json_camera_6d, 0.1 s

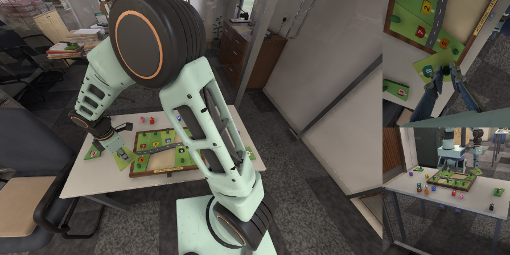R -308 132 611, -2 61 79, 75 53 -40, 18. Base. Camera 1412, 0 -64 -77
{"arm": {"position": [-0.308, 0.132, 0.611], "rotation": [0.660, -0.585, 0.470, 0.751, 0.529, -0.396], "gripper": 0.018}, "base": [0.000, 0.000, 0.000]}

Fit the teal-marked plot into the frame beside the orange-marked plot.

{"arm": {"position": [-0.254, 0.132, 0.611], "rotation": [0.860, -0.408, 0.308, 0.511, 0.700, -0.499], "gripper": 0.010}, "base": [0.000, 0.000, 0.000]}
